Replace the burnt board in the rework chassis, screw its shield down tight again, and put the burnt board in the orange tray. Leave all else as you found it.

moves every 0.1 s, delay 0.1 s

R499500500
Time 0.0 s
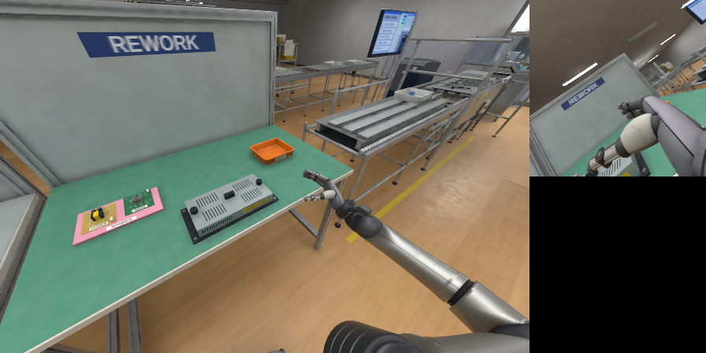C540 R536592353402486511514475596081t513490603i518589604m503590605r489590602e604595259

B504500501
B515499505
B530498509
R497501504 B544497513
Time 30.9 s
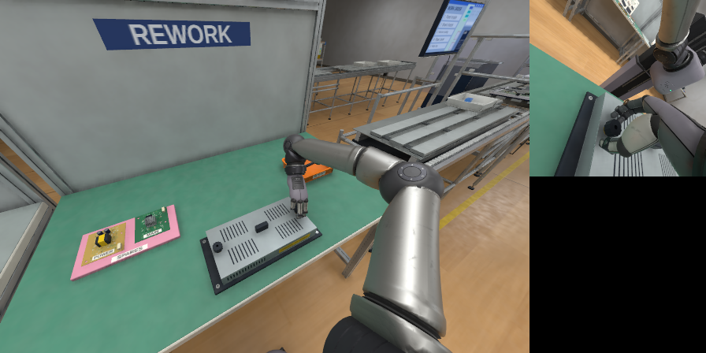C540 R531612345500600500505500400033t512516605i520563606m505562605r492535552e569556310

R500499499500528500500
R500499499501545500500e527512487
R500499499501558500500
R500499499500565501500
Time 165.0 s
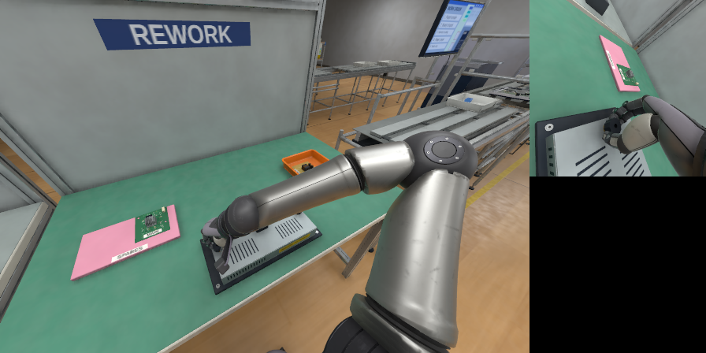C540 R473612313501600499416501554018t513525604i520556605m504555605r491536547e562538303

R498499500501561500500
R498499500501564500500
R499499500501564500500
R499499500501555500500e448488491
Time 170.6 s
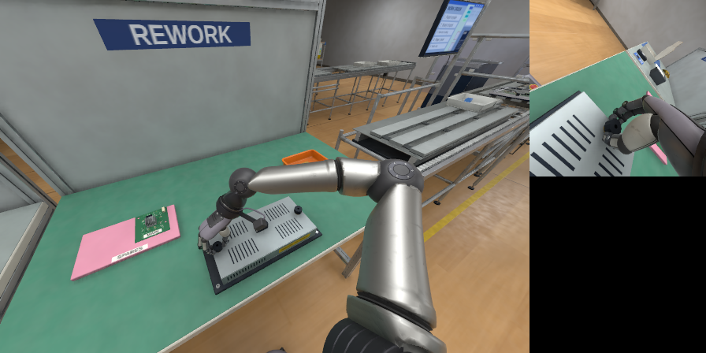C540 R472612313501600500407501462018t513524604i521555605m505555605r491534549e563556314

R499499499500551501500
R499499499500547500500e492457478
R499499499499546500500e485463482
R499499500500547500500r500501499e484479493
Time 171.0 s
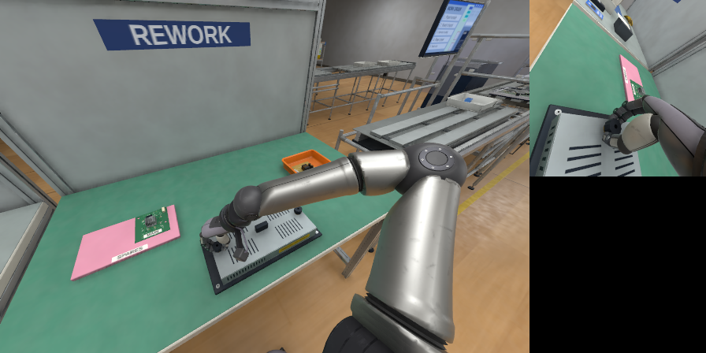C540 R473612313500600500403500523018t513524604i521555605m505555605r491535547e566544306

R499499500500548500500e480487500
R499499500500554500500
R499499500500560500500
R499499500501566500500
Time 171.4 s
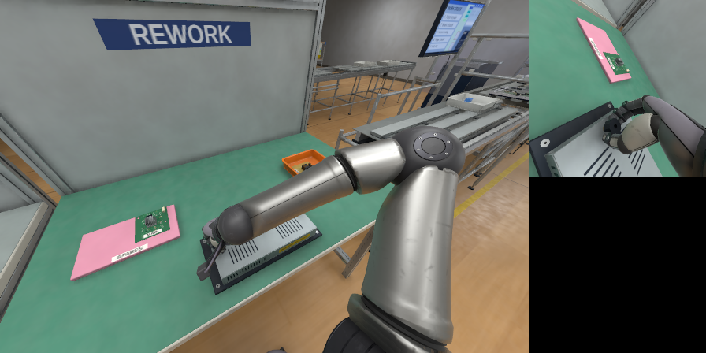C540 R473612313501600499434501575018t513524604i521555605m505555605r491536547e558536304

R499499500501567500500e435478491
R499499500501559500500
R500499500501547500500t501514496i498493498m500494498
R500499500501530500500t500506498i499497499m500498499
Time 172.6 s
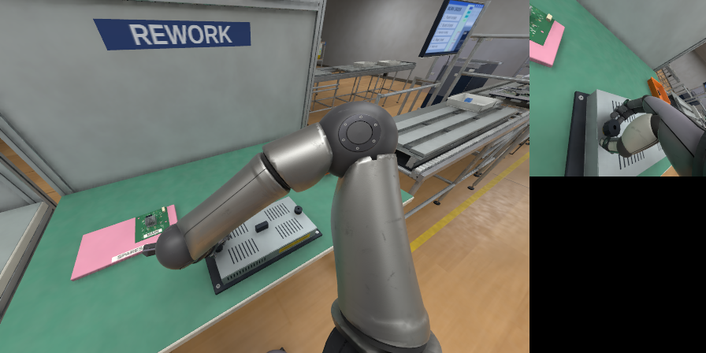C540 R473612313500600500523500597032t513517604i520562605m505561605r491534550e530527299

R500499499500488500500m500501500r500500504e511502503
R500499499500475500500
R500499500500458501500
R500499500500444501500r500500501e556515511
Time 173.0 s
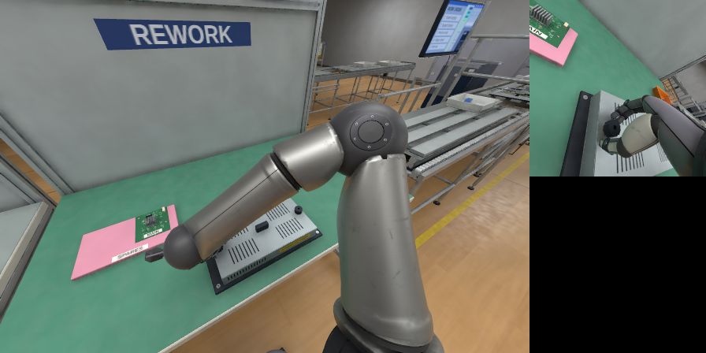C540 R473612313500600500505500600033t513516604i520562605m505562605r491534555e534527300

R500500499500436500500
R500499499500434500500
R500500499501439500500
R500499499500445501500
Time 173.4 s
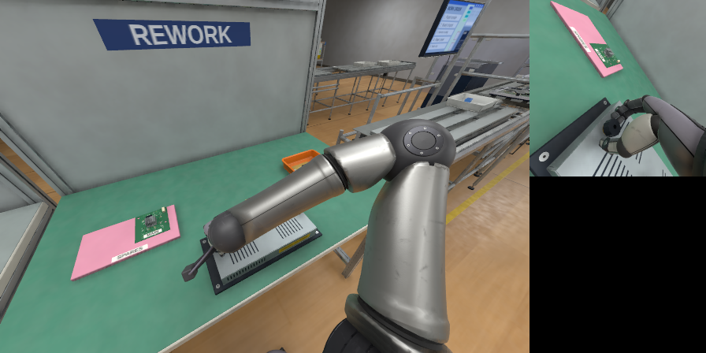C540 R472612313501600499434501575033t513516604i520562605m505562605r491534556e553534304

R499499499500450501500
R499499500500453501500
R499499501501455501500
R499500501501454500500
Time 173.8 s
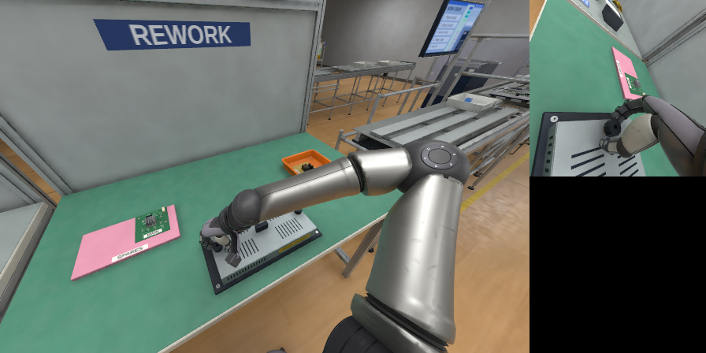C540 R473612313500600499403500524033t513516604i520562605m505562605r491534556e565542305

R499500500501450500500
R499500499500445500500
R499499499500439500500
R499499499500435501500
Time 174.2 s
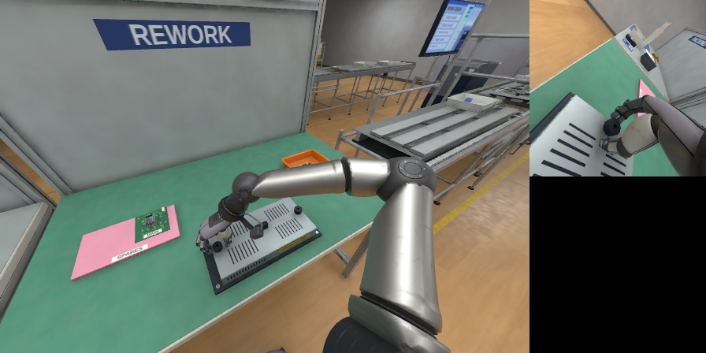C540 R473612313501600500407501464033t513516604i520562605m505562605r491534556e565554311

R499499498500432501500e457516520
R499500498499431501500
R499500499500431500500
R499499499500432500500
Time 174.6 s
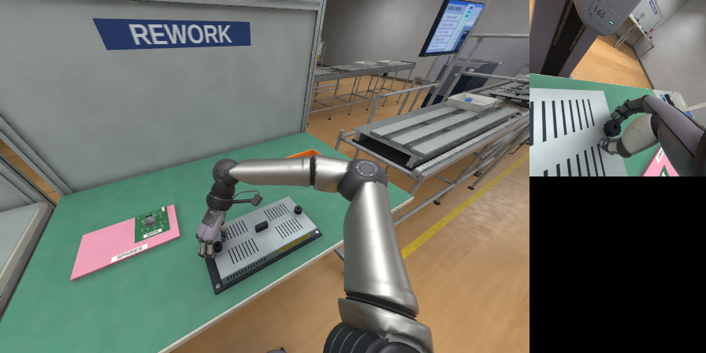C540 R473612313500600500463500407033t513516604i520562605m505562605r491534556e552559318

R499499499500432500500e447503504
R500499499501433500500
R500500499501441499500e459491495
R500500499501453499500e468482491
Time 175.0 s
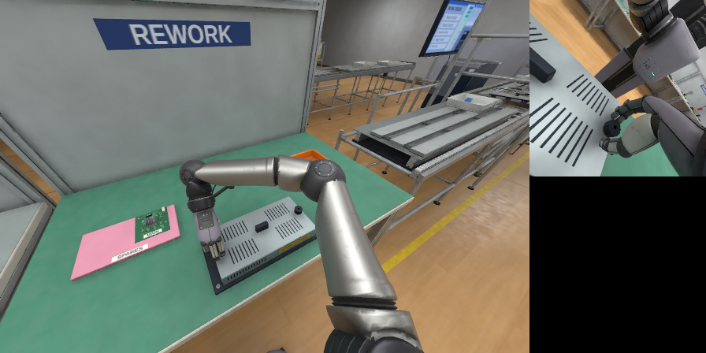C540 R473612313499600499543500410033t513516604i520562605m505562605r491534556e533561320

R500499499501471499500e482489494
R500499499501486500500e494506501
Re501519506
R500500500e503524507
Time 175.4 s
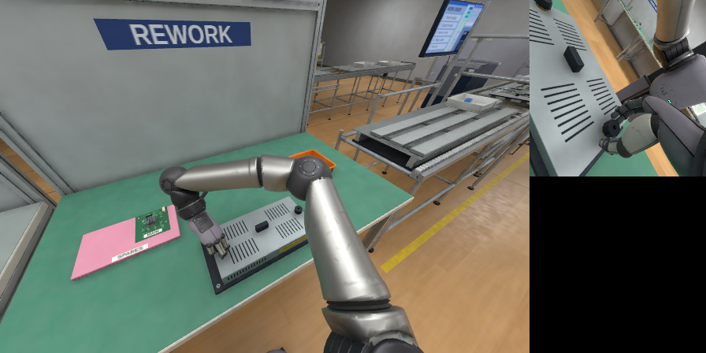C540 R473611313500600500571500430033t513516604i520562605m505562605r491534556e526558319

Rt500508500i500492500m500492500e502519505
Rt500512500i500488500m500488500
R500499499500506500500t500509500i500491500m500491500
R500499499500517500500t500504499i500499499m500500499r500500499
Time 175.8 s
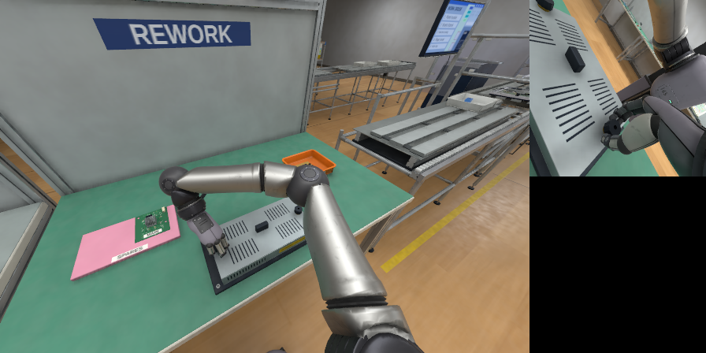C540 R473612313500600500571500430020t513522605i520555606m506555606r491534556e526565321

R500500499500533500500t501510496i499498498m500498497r500500498
R500500499500549500500t502517494i498495497m499495496r500500497
R500499499500561500500t502513496i499495499m499495498
R500499499500566500500i499494499m499494499r500500498
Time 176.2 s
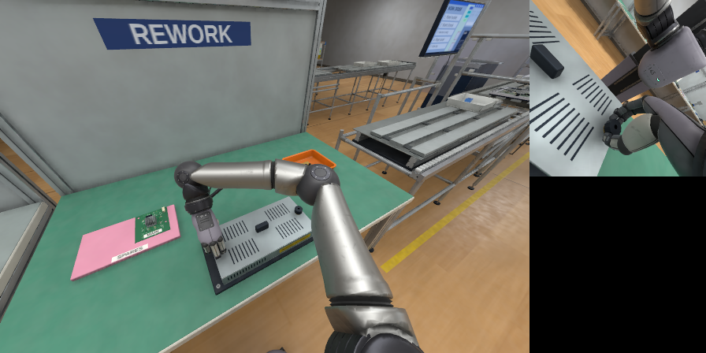C540 R473612313500600500535500406019t512524604i520555604m505556604r491534553e532565321

R500499499500568500500t503513497m500493499r500500498
R499499499499568500500t503514496i499493498m500492498r500500498e555498491
R499499499499568500500r500500498
R500499499500568500500m500493497r500500498
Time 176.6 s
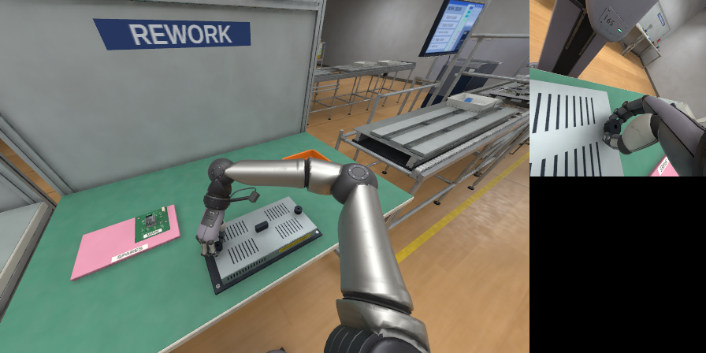C540 R473612313500600500455500411018t512524604i520555605m505555605r491534551e549563320

R500499499500566500500r500501498e544490481
R499499499500563501500
R499499499500560501500
R499499499500557501500r500501498e514475483
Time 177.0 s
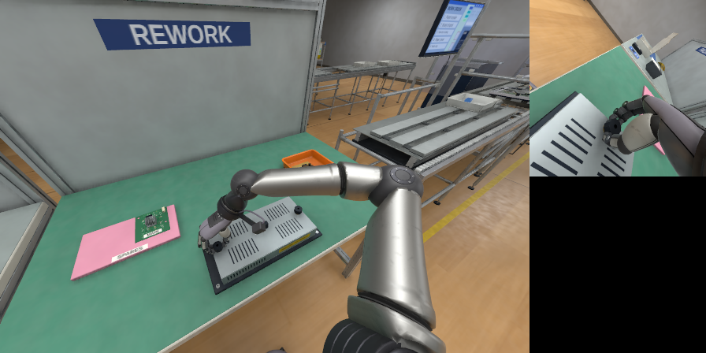C540 R473612313501600500404501471018t513524604i520555605m505555605r491535549e565560314

R499499499500554501500
R499499499500553500500e493475492
R499499500500554500500
R499499500500556500500
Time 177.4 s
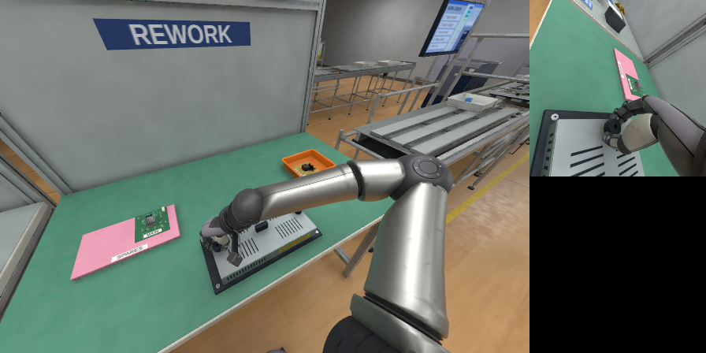C540 R473612313501600500406501535018t513524604i520555605m505555605r491535547e568551309

R499499500500560500500e456464496
R499499500501565500500
R499499500501568500500
R499499500501566501500e436477493
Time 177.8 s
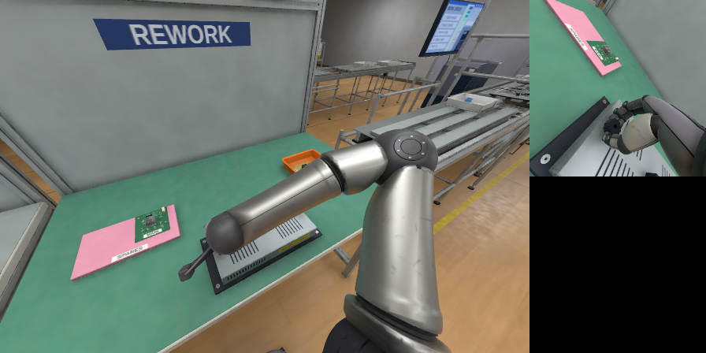C540 R473612313501600499455501589018t513524604i520555605m505555604r491535547e554539308

R499499500501556501500
R500499500501542500500t501511497i499495499m500496499r500501500
R500499500500525500500t500503500i500499500m500499500r500501500
Rt500499500i500501500m500501500r500499500
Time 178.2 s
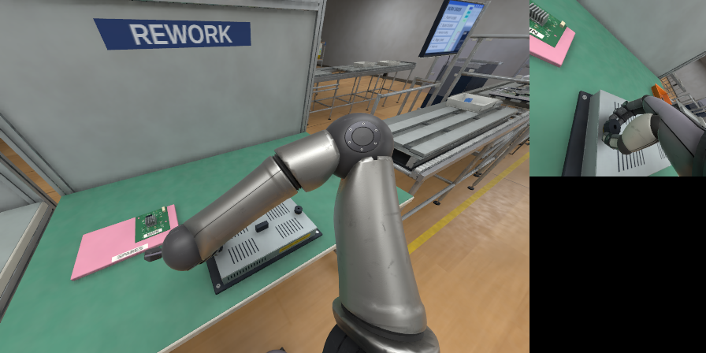C540 R473612313500600500517500598019t513524604i520555605m505555605r491536547e535532305

Rt501498500i500503500m500502500r500499500
R500500500500501500500t501498500i500504500m500504500
Rt501496500i500505500m500505500
Rt500495500i500504500m500504500r500499504
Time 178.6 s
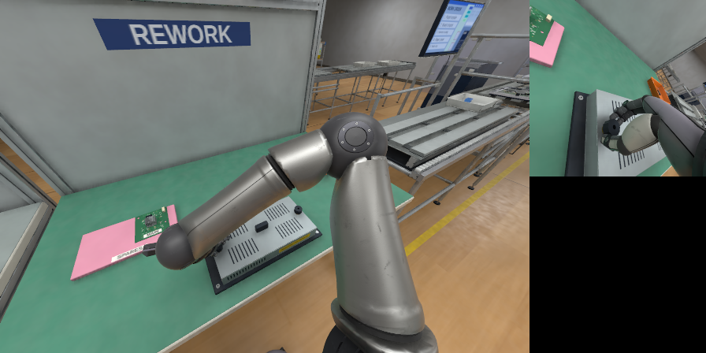C540 R473612313500600500523500597025t513520604i520558605m505558605r491535547e532532305

Rt500496500i500503500m500503500r500500505
Rr500500506
Rr500499505
R499499499500492500500e507503503
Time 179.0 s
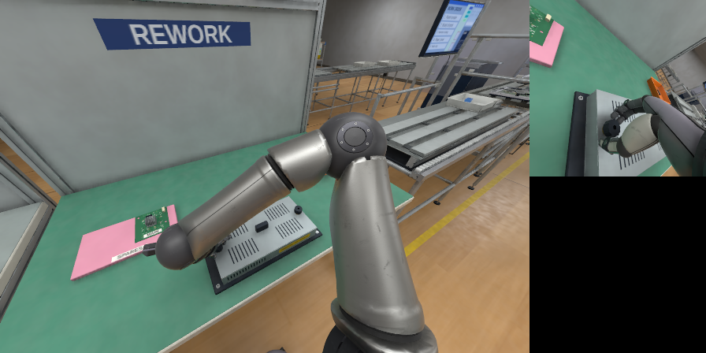C540 R473612313500600500524500597033t513516604i520562605m505562605r491535552e532532305

R499499499500481500500
R500500499500464500500r500500501
R501500499500449500500e550513507
R501500499500438500500
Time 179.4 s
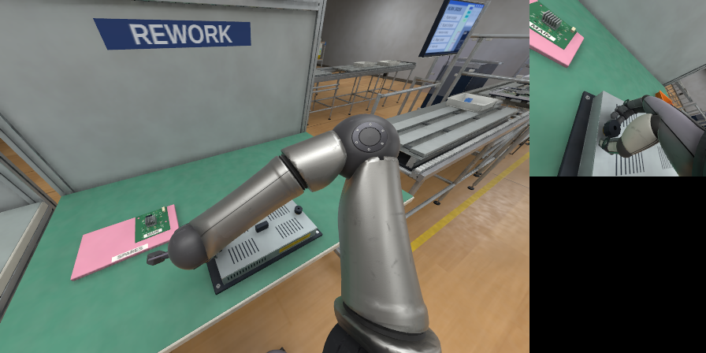C540 R473612313500600500496500600033t513516604i520562605m505562605r492534555e537533306

R500499499500433500500
R500499499500435500500
R499499499500440500500e545522498
R499499500500445501500
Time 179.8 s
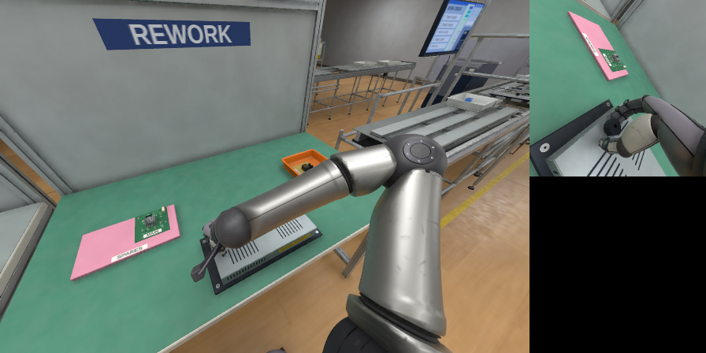C540 R473612313501600499426501567033t513516604i520562605m505562605r492534555e558541308

R499499500500449501500
R499499501500451501500
R499499501501451501500
R499499500501448501500
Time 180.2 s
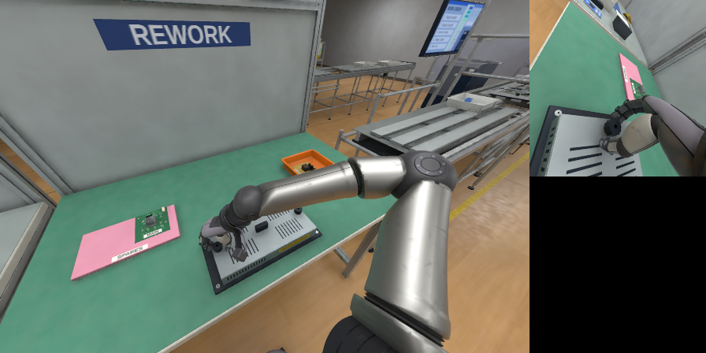C540 R473612313501600499401501511033t513516604i520562605m505562605r492534555e567548308

R499500499500444501500
R499500499500440500500
R499500499500435500500e465520521
R499499499500433501500
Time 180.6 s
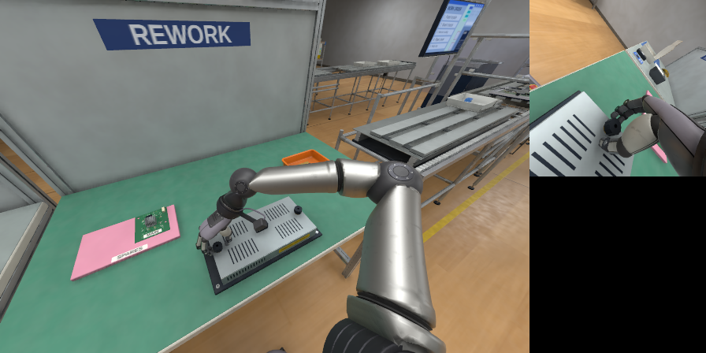C540 R473612313501600500416501446033t513516604i520562605m505562605r492534555e564557314

R499499498499432501500
R499499499499432500500
R499499498500431500500
R499500499501432500500e446505505
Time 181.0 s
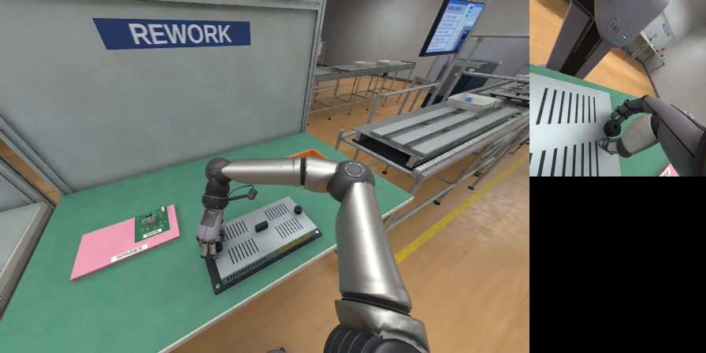C540 R473612313500600500483500401033t513516604i520562605m505562605r492534555e547561320

R499500499501433500500
R500500499501441500500e459490495
R500499499501453499500e468480491
R500499499501471499500
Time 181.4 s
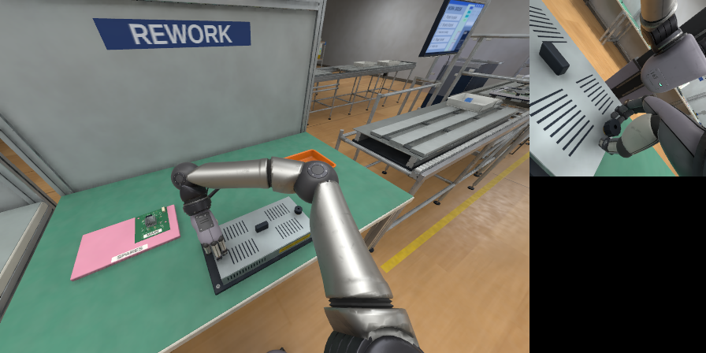C540 R473612313499600499557500418033t513516604i520562605m505562605r492534555e530562320

R500499499501486499500e492500499
R500500500t500502500i500499500m500499500e500513504
Rt500510500i500490500m500491500e502513504
Rt500512500i500489500m500489500
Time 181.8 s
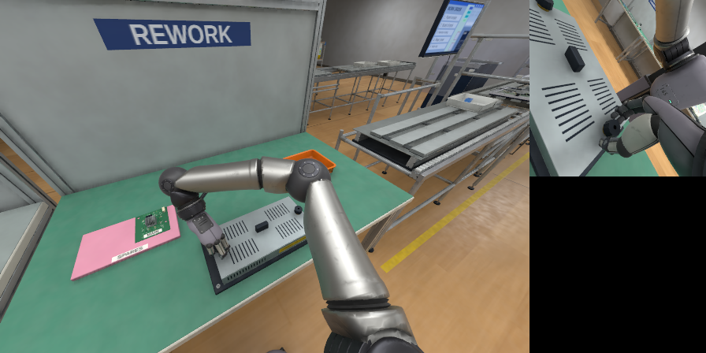C540 R473612313500600500571500430032t513517604i520561605m505561605r492534555e525560319

R500499499500508500500t500502500i499499500m500499500
R500499499500519500500t500506498i499499499m500499499r500500499
R500500499500537500500t501513496i499496499m500496498r500500497
R500500499500552500500t501517495i499493498m500493498
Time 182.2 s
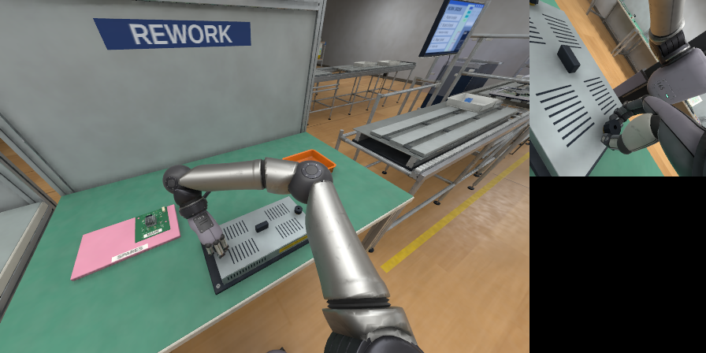C540 R473612313500600500561500421021t512523604i520556605m505556605r492534555e527561320

R500499499500563500500e544502502
R500499499500567500500t502516495i499492497m500492497r500500498
R500499499500568500500t503516495i499492498r500500498
R500499499500568500500r500500498
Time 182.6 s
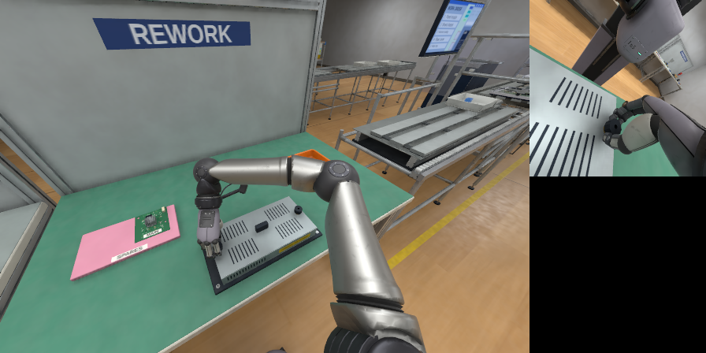C540 R473612313500600500491500400018t512524604i520555605m505555605r492534552e540562321

R500499499500568500500r500500498e555496486
R500499499500568500500
R500499499500566501500r500501498
R499499499500563501500
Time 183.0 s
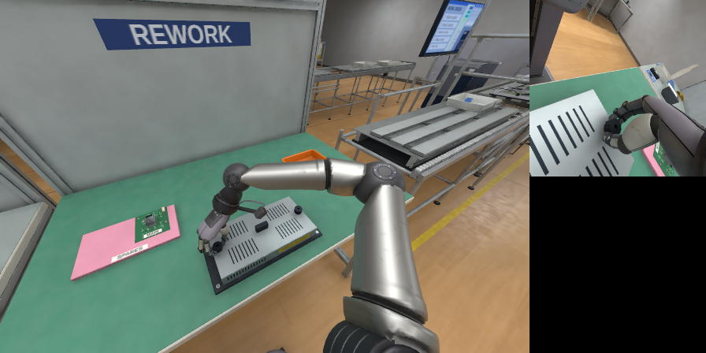C540 R473612313501600500420501440018t512525604i521555605m505555605r492534550e559560316

R499499499500558501500
R499499499500553501500r500501499e507466480
R499499499500549501500
R499499499500548500500e489465485
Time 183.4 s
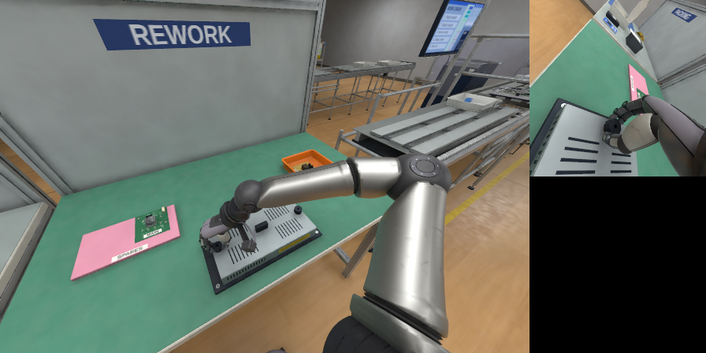C540 R473612313500600500400500506018t513524604i521555605m505555605r491535548e567550309

R499499499500548500500e482472490
R499499500500549500500
R499499500500554500500
R499499500500561500500e450472495
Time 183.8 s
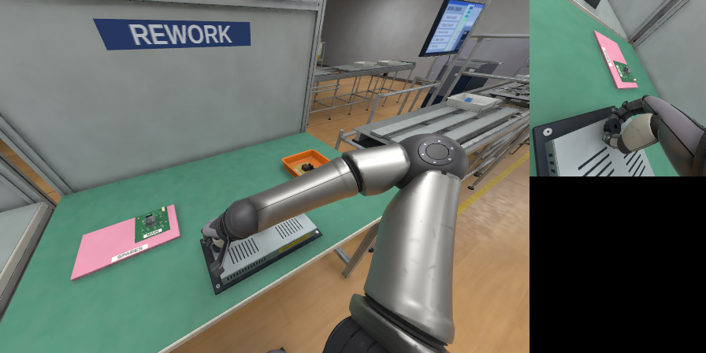C540 R473612313500600499420501560018t513524604i521555605m505555605r491536548e562539305

R499499500501566500500
R499499500501568500500
R499499500501560500500e442485491
R499499500501548500500t502515496m499494498r500501499
